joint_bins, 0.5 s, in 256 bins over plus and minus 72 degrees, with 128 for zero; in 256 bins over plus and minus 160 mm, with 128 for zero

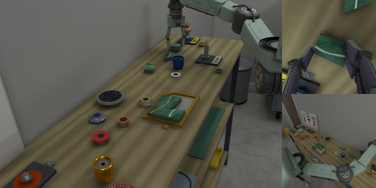R joints 63 102 -84 57 -83 102 -132, 766 -360 38, 0 0 -100, 79 61 0, 59. Torso joints 588. Base. Camera 114 868 526, 51 -71 -49, -83 -56 -6

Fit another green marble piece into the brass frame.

137 138 139 150 139 138 127 115 128 128 128 128
